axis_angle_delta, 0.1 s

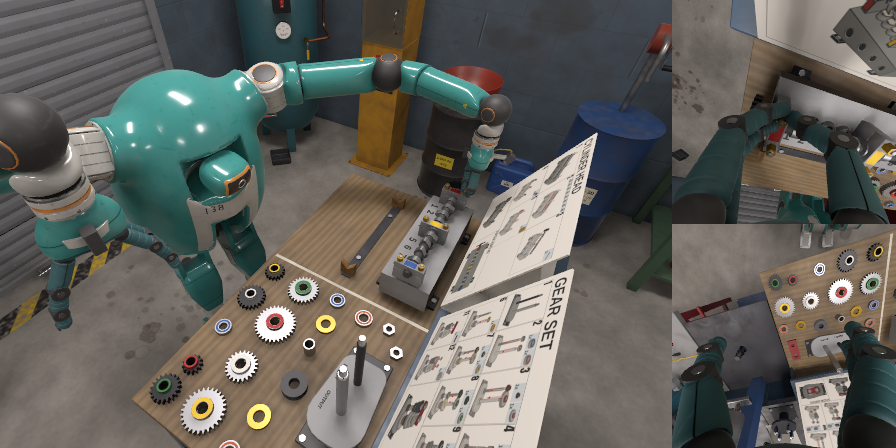R 417 -319 1205, 0 1 -100, 0 100 1, 126, tips 0 -75 146, 12 74 147, -12 74 147. L 547 496 975, 0 -1 -100, 47 -88 1, 0, tips 0 11 145, 12 -1 143, -12 -12 147. Base. Camera 845 -343 1629, -49 52 -70, 72 69 1

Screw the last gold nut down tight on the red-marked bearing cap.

right position: 0.0 0.0 0.0
left position: 0.1 -0.1 0.0; rotation: -0.01 -0.02 -1.00 28.0; thumb: 0.0 -0.9 -0.4; index: 0.0 0.1 0.0; middle: 0.0 0.9 -0.3
base: 0.0 0.0 0.0
